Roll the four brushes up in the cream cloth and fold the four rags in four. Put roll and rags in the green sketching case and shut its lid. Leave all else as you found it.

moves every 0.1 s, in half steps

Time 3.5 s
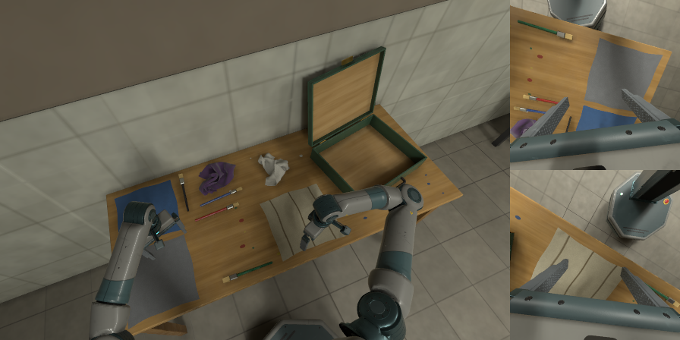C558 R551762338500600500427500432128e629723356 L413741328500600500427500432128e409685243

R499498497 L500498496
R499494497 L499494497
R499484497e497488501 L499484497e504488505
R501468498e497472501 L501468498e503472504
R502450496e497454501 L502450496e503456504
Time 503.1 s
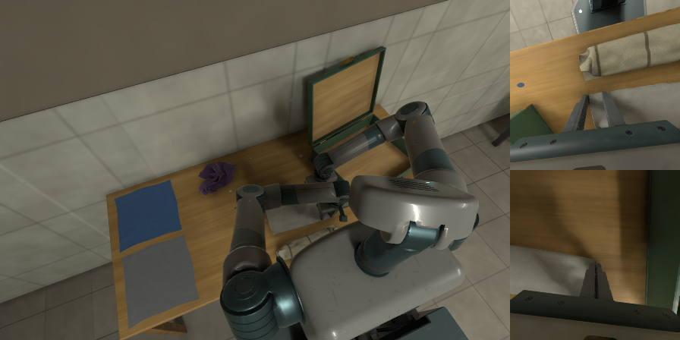C558 R564787394502600495596500527003e633673407 L573788370498600505404500473035e491710353

R499498497 L509496500501500498506
L503492499
L496484498500500500503
L491480495
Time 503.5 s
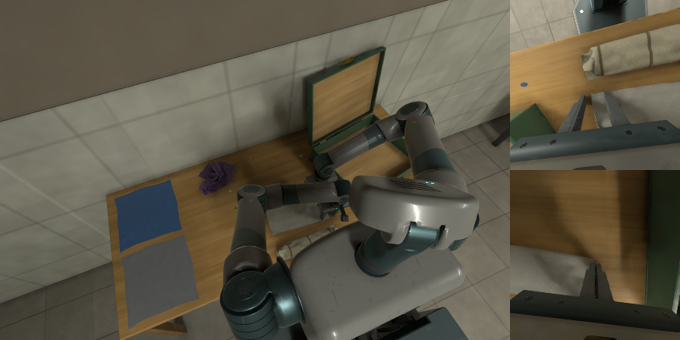C558 R564787394502600495596500527003e633673407 L574787370499600505404500473044e491710353

L489478496
L491484495
L495490497
hold
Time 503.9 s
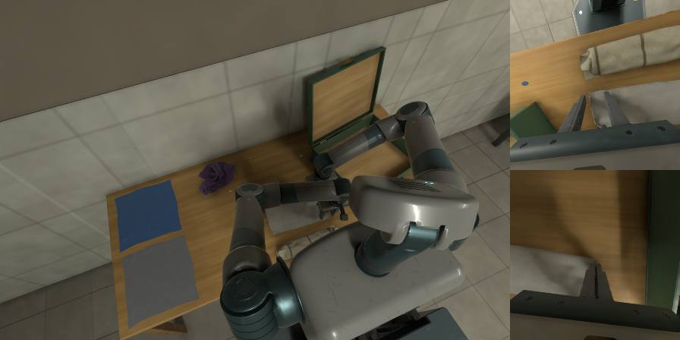C558 R564787394502600495596500527003e633673407 L572784370499600505404500473044e490709353

hold
hold
R501500498494500499500 L500504504498500499497
R499500497489500496500 L500510509495500497496
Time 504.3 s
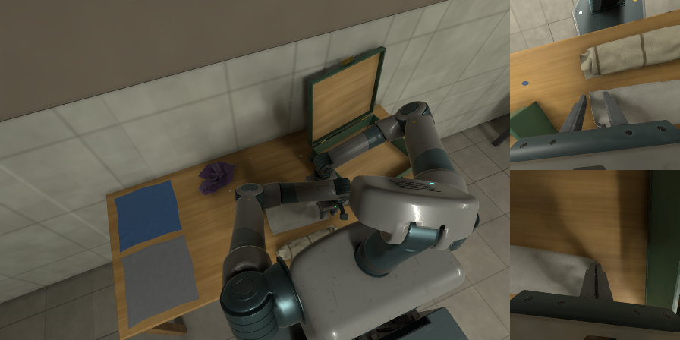C558 R564787394502600494596500527003e633673407 L572784370499600504404500473040e490709353

R499498497486500497500 L499516511493500496500
R499498497489500496500 L498520508
R499498497 L498518504
L500516500
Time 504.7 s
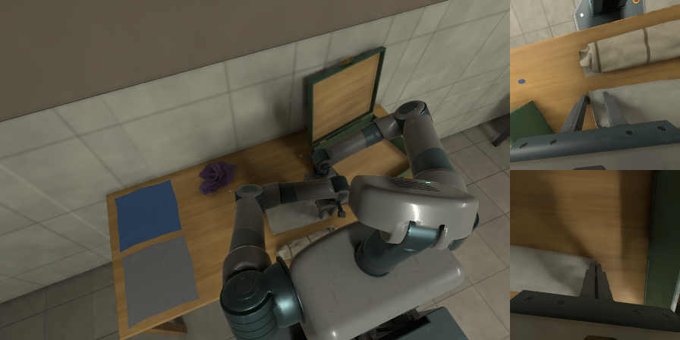C558 R564787394504599487596500527003e632672408 L572788372500600501404500473040e490710353

L500508500500500500500
L498504499
hold
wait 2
L495502497500500500495
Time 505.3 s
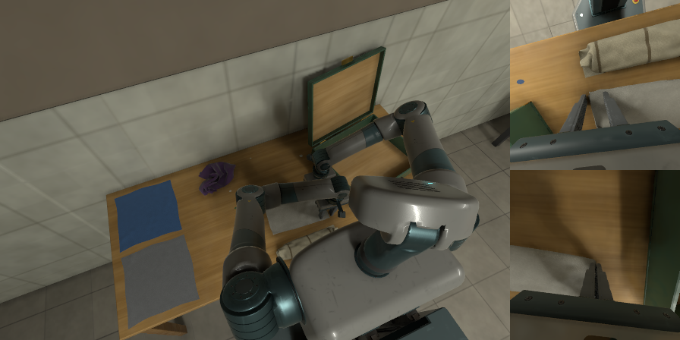C558 R564787394504599487596500527003e631672408 L572788372500600501404500473041e490710352

L491502495
L487502495501500498495
L485502494
L485502494501500498495
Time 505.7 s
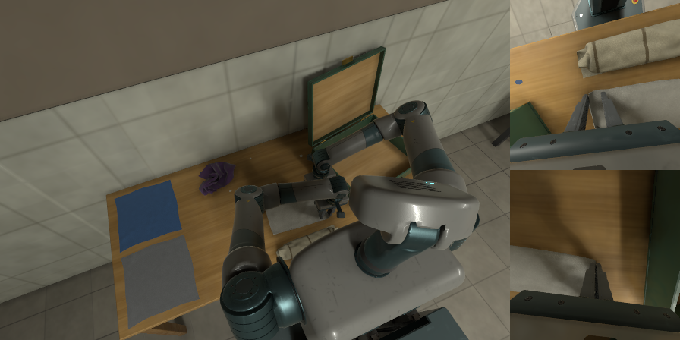C558 R564787394504599487596500527003e631672408 L571788371500600501404500473030e489710352

L485502494
L485502494500500500495
L486502497
L489502496500500500495
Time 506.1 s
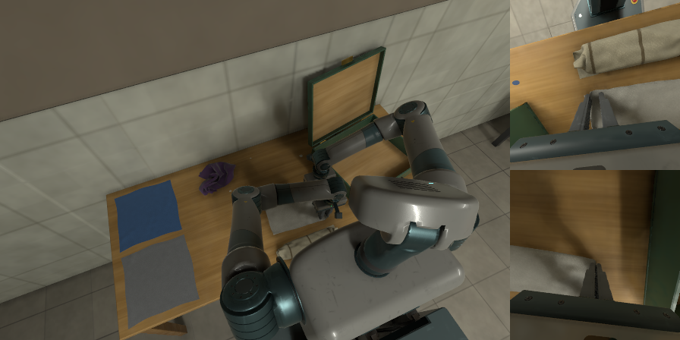C558 R564787394504599487596500527003e631672408 L569788371500600501404500473020e487710352

L489502496
L491502495502500501495
hold
L496502498500500500497
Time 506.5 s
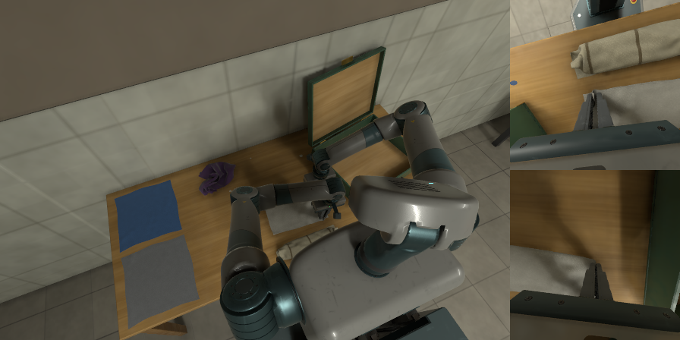C558 R564787394504599487596500527003e631672408 L568788370500600501404500473010e486711352

hold
L498502499500500500497
hold
L499502497502500501507
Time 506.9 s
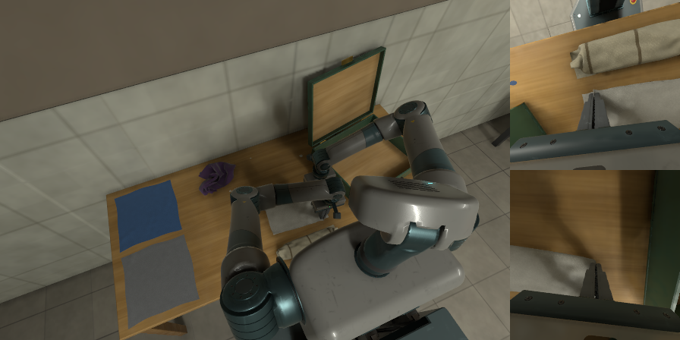C558 R564787394504599487596500527003e631672408 L568788370500600501404500473002e486711352

L501502498500500500500e503496504
L503502499500500500506e504496505
Re494494503 L504502500
L506502501498500499510
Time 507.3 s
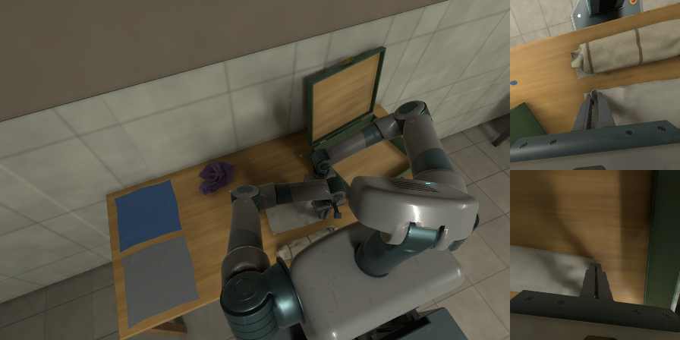C558 R564787394504599487596500527003e631672408 L568788371500600501404500473014e486710353

L509502500
L511502501500500500509
L513502501
L513502501501500503509
